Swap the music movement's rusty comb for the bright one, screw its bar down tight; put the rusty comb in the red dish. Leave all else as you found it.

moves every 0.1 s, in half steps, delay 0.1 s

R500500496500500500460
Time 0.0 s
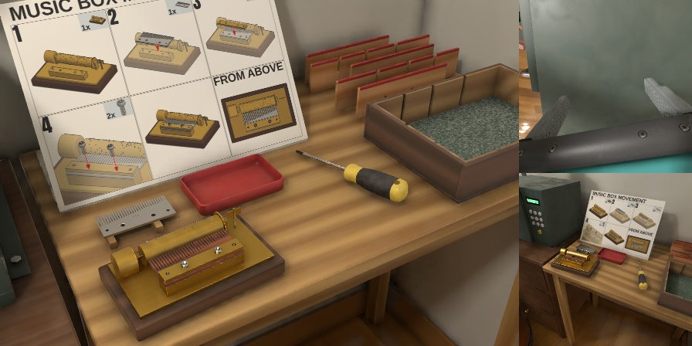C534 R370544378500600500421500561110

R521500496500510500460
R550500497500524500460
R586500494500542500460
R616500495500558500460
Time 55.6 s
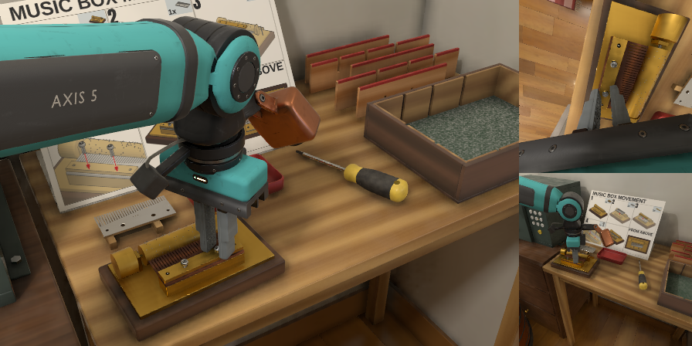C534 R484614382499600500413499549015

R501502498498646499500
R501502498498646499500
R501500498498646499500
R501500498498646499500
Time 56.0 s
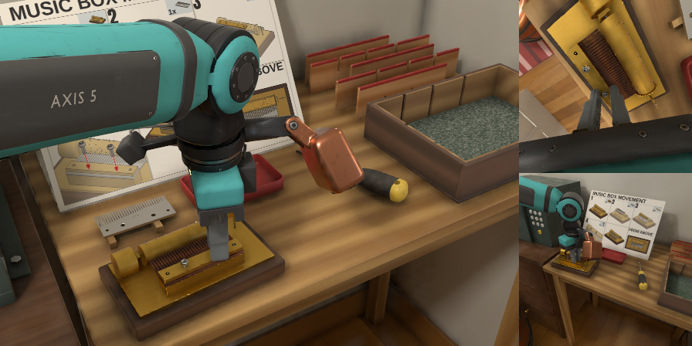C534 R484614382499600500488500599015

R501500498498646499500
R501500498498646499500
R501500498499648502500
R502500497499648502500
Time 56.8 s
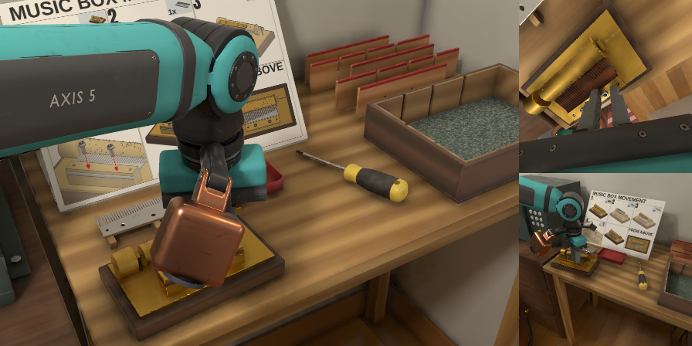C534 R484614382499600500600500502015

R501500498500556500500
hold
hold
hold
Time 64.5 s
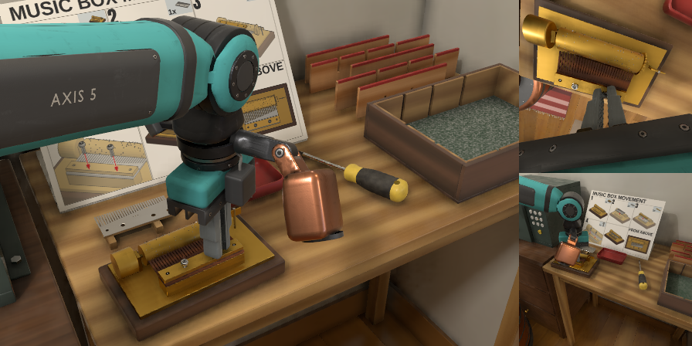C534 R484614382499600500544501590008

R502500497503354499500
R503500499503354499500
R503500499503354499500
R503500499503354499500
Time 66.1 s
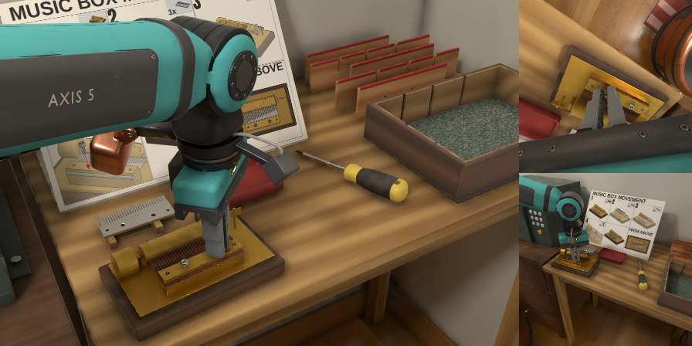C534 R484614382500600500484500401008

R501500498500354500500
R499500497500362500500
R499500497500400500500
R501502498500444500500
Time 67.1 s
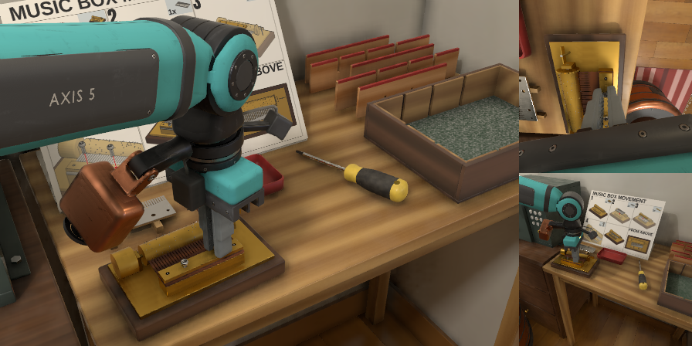C534 R484614382500600500572500431008

hold
hold
hold
R501500498
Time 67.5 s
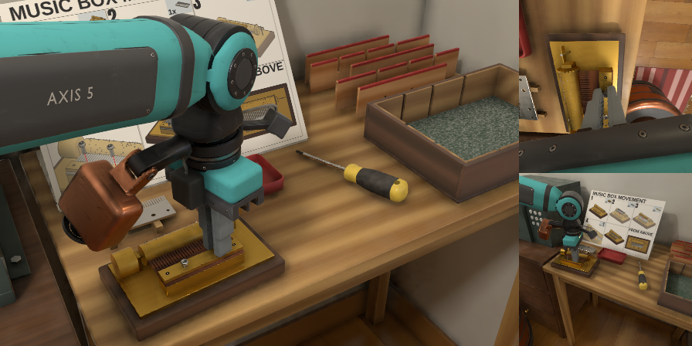C534 R484613382500600500572501431008

hold
hold
R501502498500500500515
R501502498500500500507
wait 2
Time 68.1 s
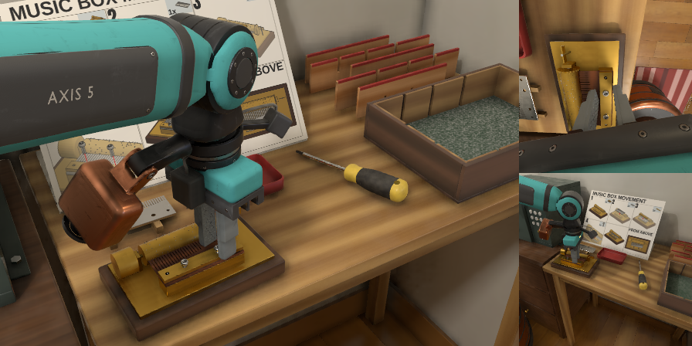C534 R484613382500600500572500431022

hold
hold
R500492496500516500500
R500480496501542503500
R498472496501572503500
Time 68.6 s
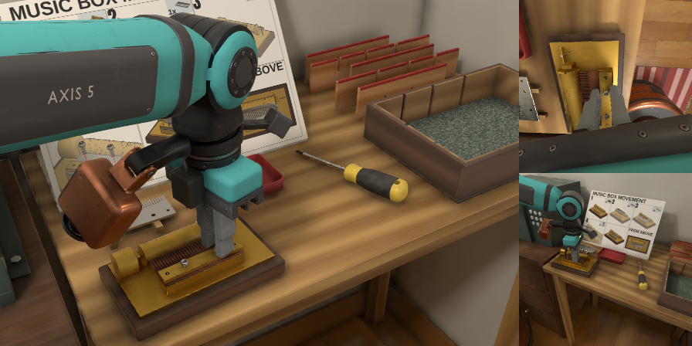C534 R484613382500600500569500428015

R494474494502598504500
R491480495502612504500
R488486493504620505500
R489490491503622506540
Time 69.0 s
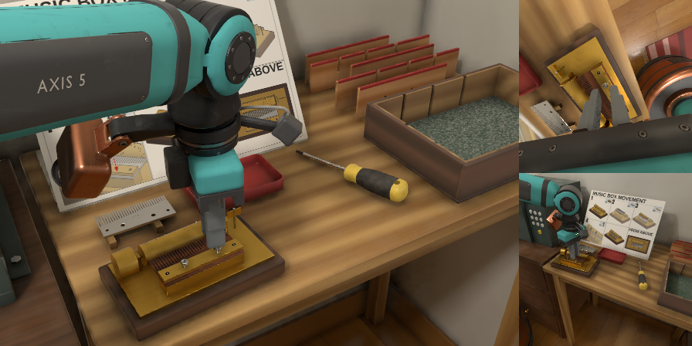C534 R483609381498600501531502405015

R487492490502624508540
R487490490500622507540
R487490490500618507540
R489492491500606507540
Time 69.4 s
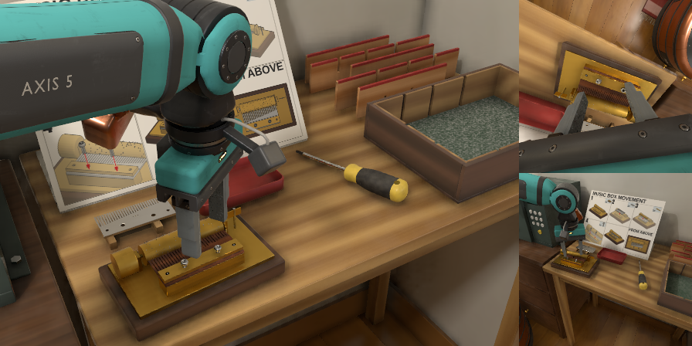C534 R481607380496600504454502411066

R491494492500588507534
R494496494500562504500
R498498496501534503500
R499500497
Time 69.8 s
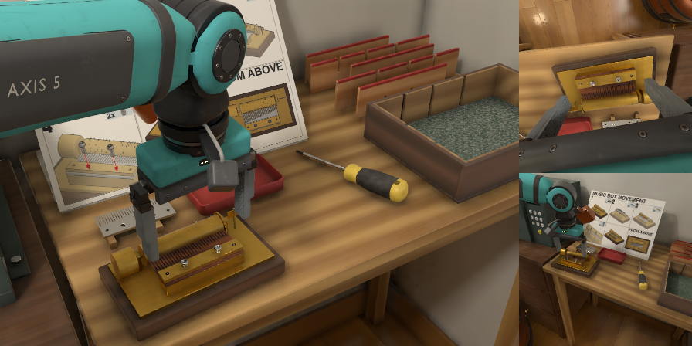C534 R479606379495600506418500442110

hold
hold
R501502498500500500500
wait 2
R500516496
R500532496
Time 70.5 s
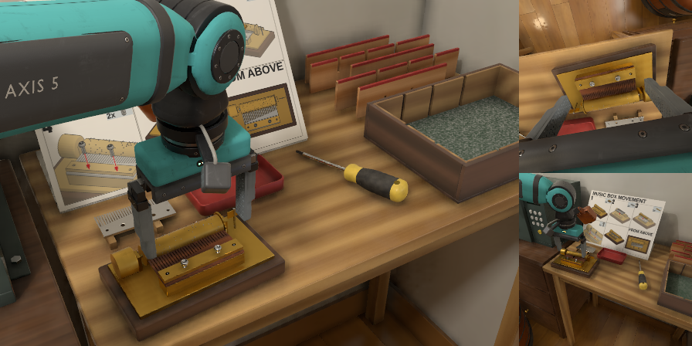C534 R479606380495600506416500445110

R500542496
R499542497
R499540497
R499538497
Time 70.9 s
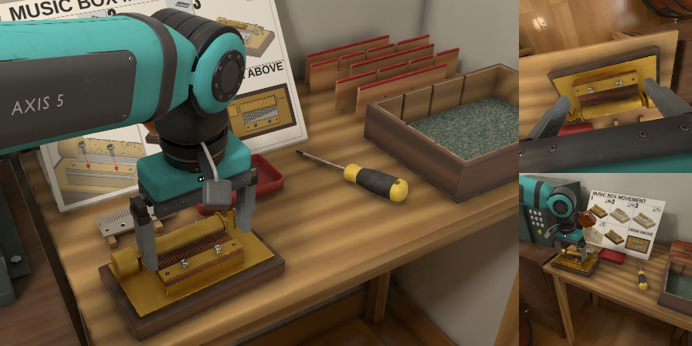C534 R479611379495600506416500445110

R502526497
hold
hold
R499502497
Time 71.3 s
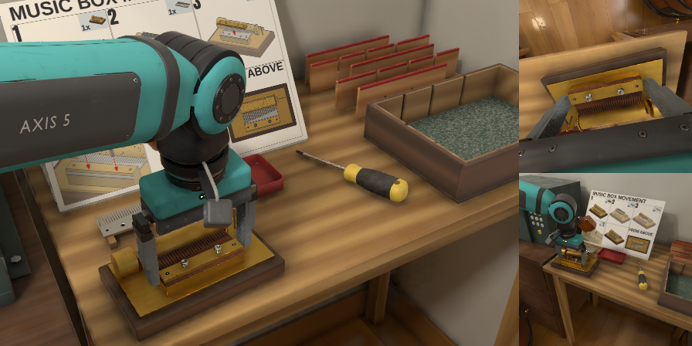C534 R479616379495600506416500445110

hold
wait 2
R502500497500498500480
hold
hold
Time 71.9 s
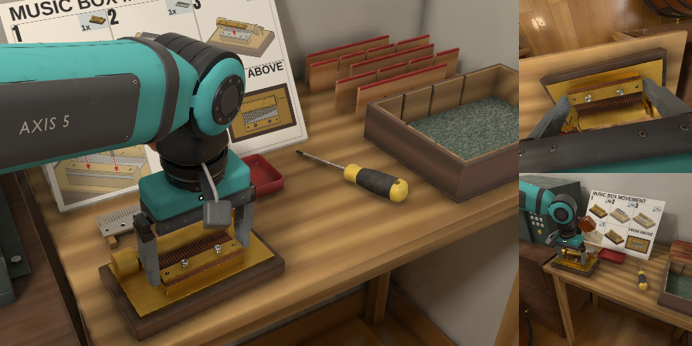C534 R479616379496600506416500445104

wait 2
R501496498
R501490498
R501484498
R501484498
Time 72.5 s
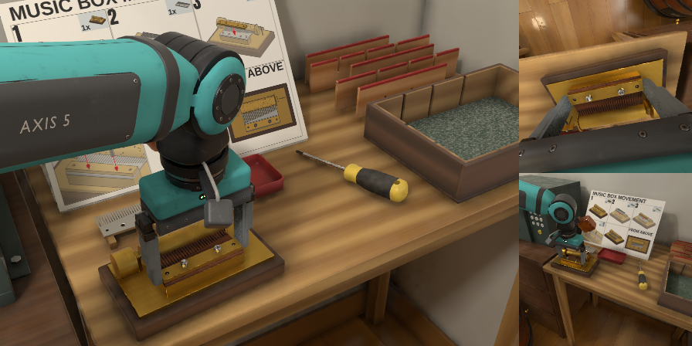C534 R479616379496600506417500445104

R502488497
hold
hold
R501498498
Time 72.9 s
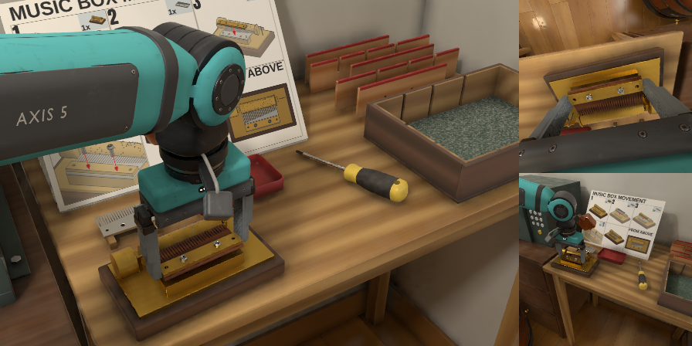C534 R479613379496600506417500444104

hold
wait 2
R501474503
R504450514500502500500
R510448547
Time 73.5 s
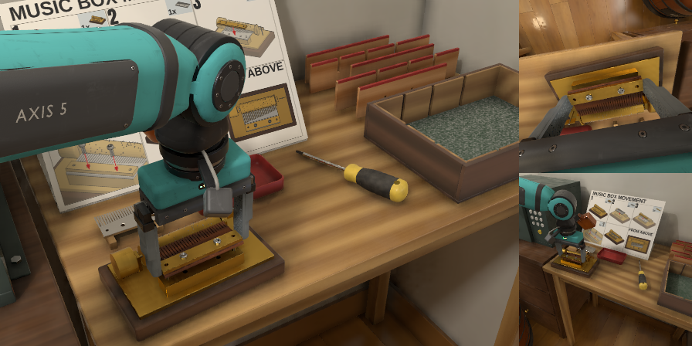C534 R479612380496600506417500445104

R518466582500504500500
R521488611500504500500
R524498622500506500500
R523500624
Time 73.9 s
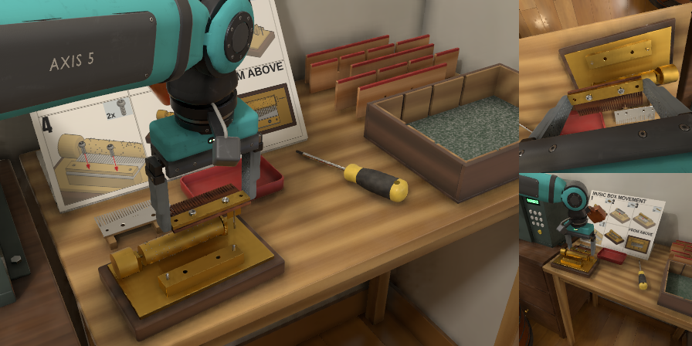C534 R481606393496600506416499446104

R523500624502506501500
R523500624
R525506621503506499500
R520526606
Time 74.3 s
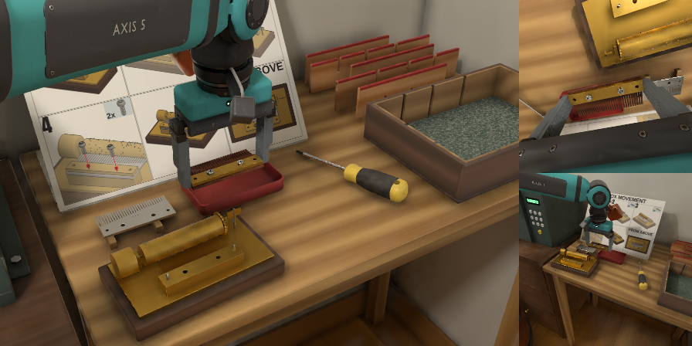C534 R485606414496600506414499449104

R517550583
R511566550500502500500
R507566525
R503546506
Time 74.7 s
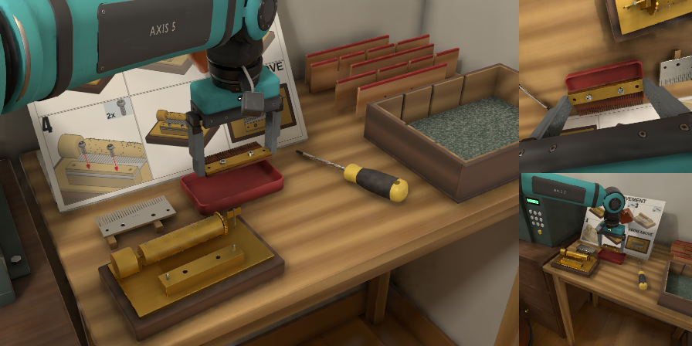C534 R487612427496600506413500450104

hold
hold
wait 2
R500502496
R500506496
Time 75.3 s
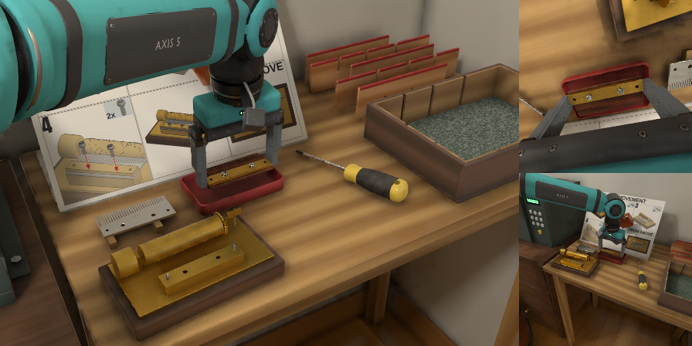C534 R488618428496600506413500451104

R501510494
R501512494
R501514494502502501500
R502514497
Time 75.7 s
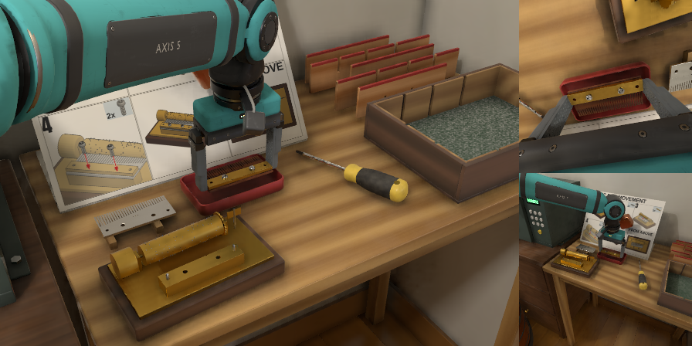C534 R488619428496600506413500451104

R502512497
R501512498500500500500
R501512498
R499514497
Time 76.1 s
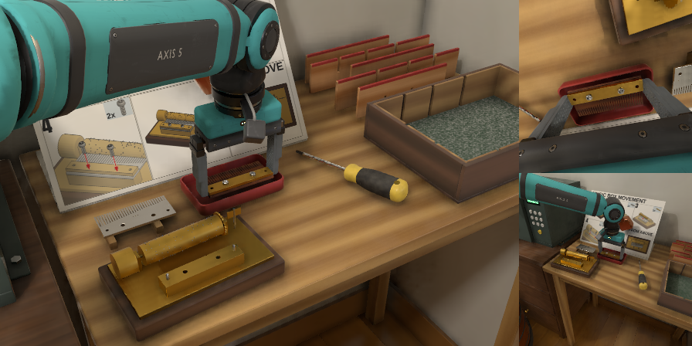C534 R488621427496600507413500451104

R501514498
R500514496
R502514497
R500514496
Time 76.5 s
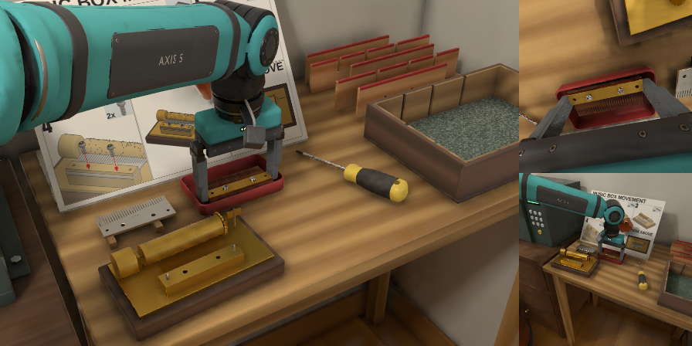C534 R488624427496600506413500451104

R501512498
R501512498
R501510498
hold
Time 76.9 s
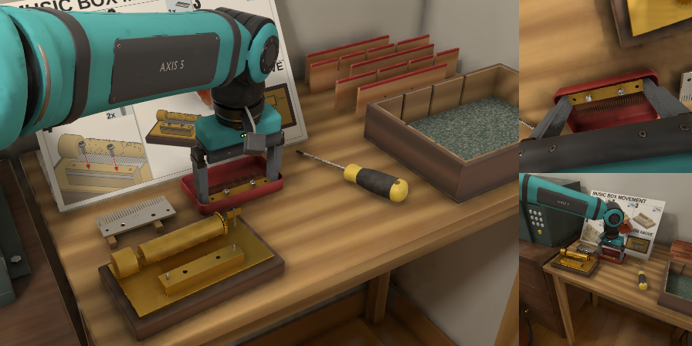C534 R488626427496600506413500451104

hold
R499500497
hold
hold
hold
R499498497
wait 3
R501500498500500500514
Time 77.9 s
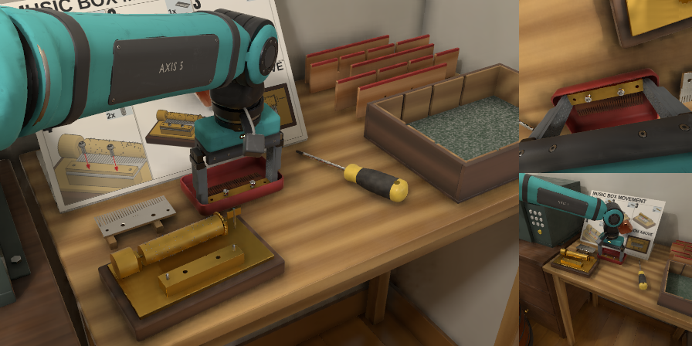C534 R487626427496600506413500451104

R501500498500500500503
hold
hold
hold
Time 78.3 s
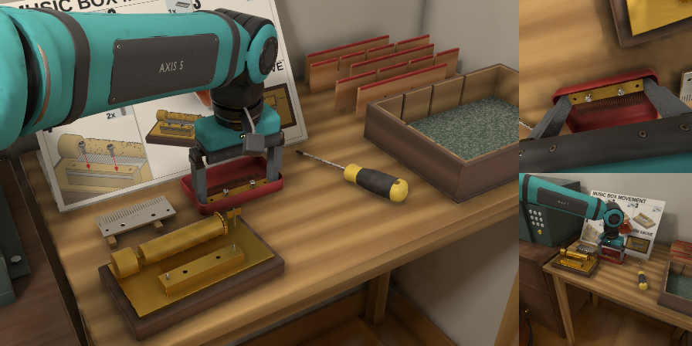C534 R487626427496600506413500451107

R502482497
R502452497
R497416494
R488388489
R461396475502500501500
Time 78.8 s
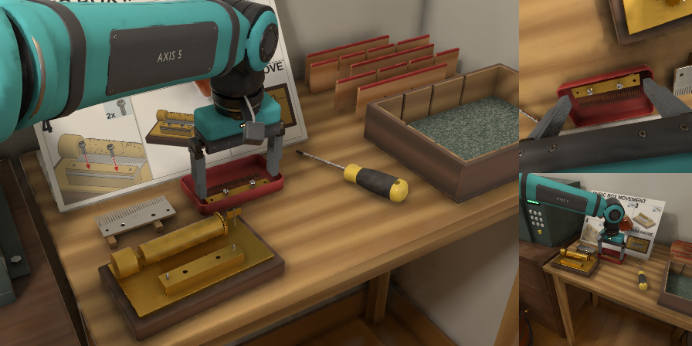C534 R488620427496600506413500451107

R426426460503500502500
R394462444505500503500
R378486435507500504503
R376500431507500504500
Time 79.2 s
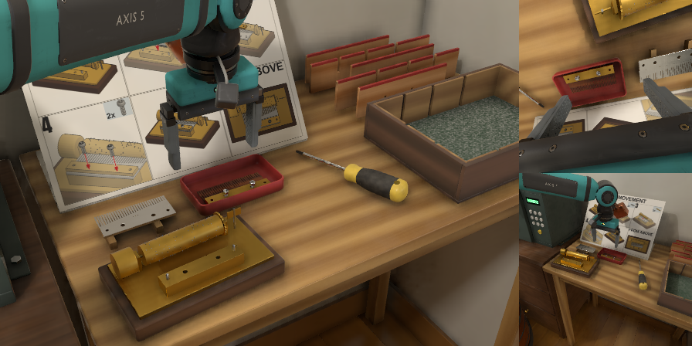C534 R478606422496600508413500451107

R377506434507498504500
R398522444
R432540461
R466544478
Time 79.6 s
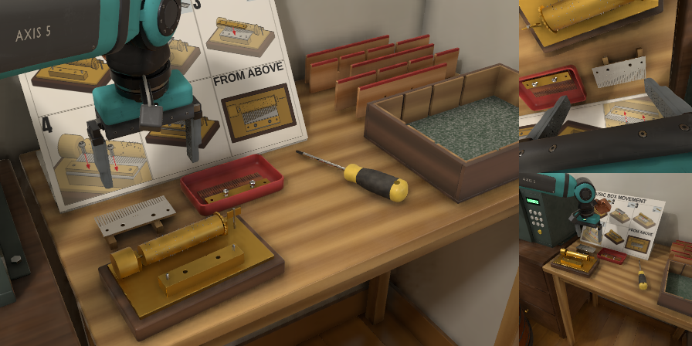C534 R458607412494599512413501451110

R487532490
hold
R499504497502500501500
hold
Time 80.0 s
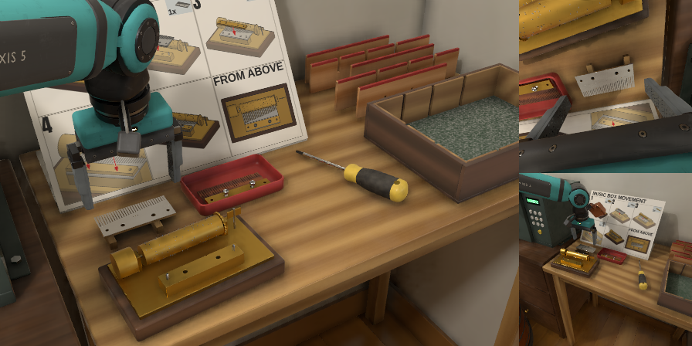C534 R453613410494599512413500451110

hold
R500520500
R499538502
R499550502
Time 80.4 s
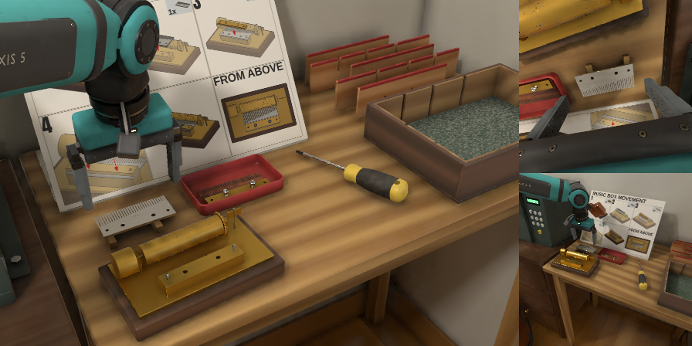C534 R453613410493599512413500451110

R500548500
R499544497
R500540496
R501528498
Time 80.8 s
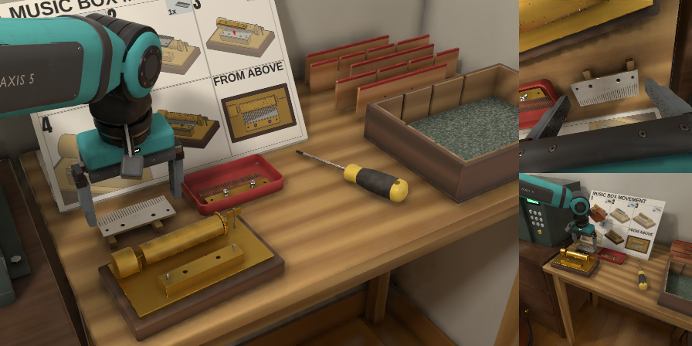C534 R453621410493599512413500451110

hold
hold
hold
hold
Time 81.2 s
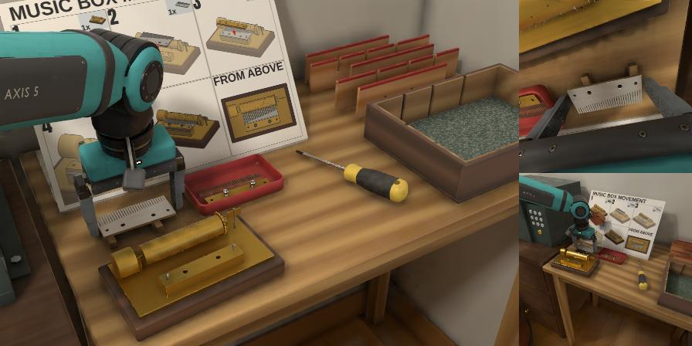C534 R453624410493599512413500451110

R502500497500500500480
hold
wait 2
R501496498
R501490498
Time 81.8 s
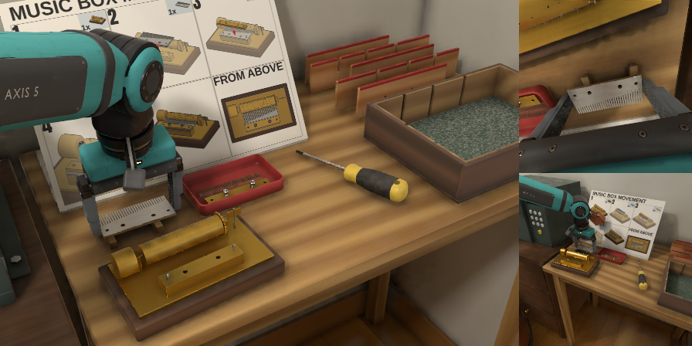C534 R453624410493599512413500451104

R499482497
R499476497
R499468497
R501458498
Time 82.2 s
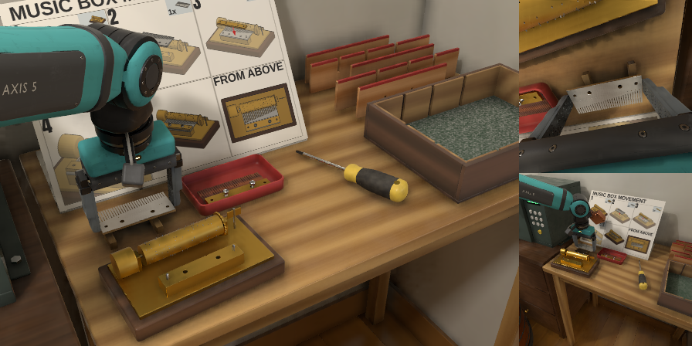C534 R453623410493599512413500451104

R501458498
hold
R502488497
hold
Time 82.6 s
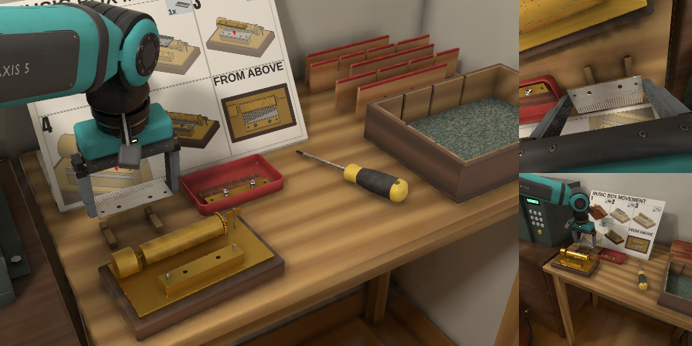C534 R453616410493599512413500451104

hold
hold
R503468495
R511438485
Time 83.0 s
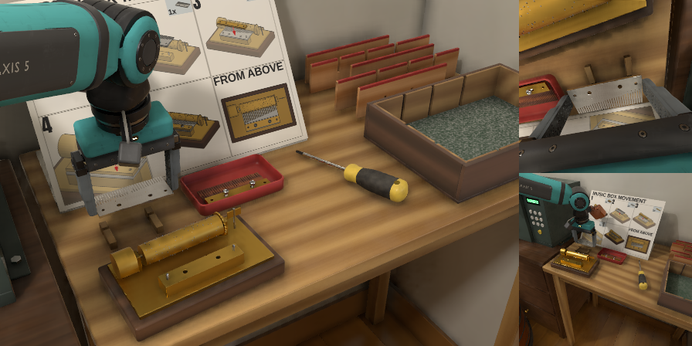C534 R453616410493599512413500451104

R534430457500498500500
R559448425500496500500
R581474403500494500500
R588490394500492500500
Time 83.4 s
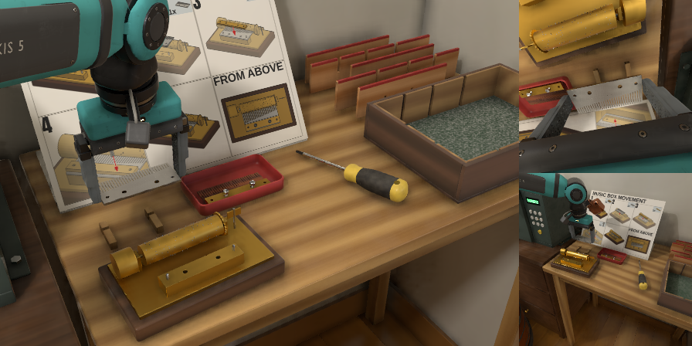C534 R459606403493599512414500450104

R590500390500492500500
R587504393498492499500
R572514410498494499500
R553522431
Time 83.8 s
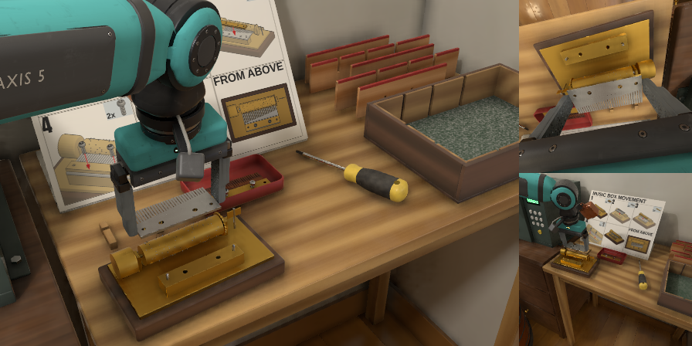C534 R473605386492599513416500446104

R532522461
hold
hold
hold
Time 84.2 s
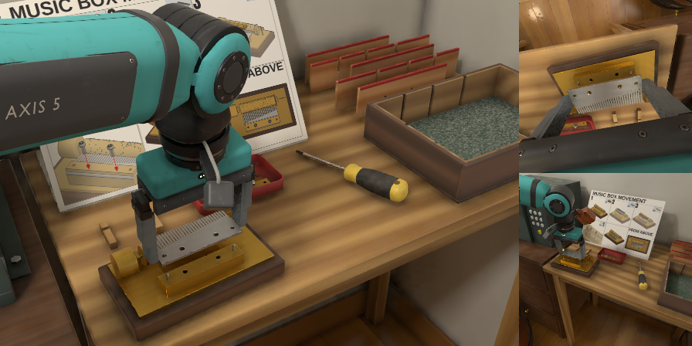C534 R478608380493599512417500445104

hold
R500504496
R500508496
R502512497
R502512497
R501514498
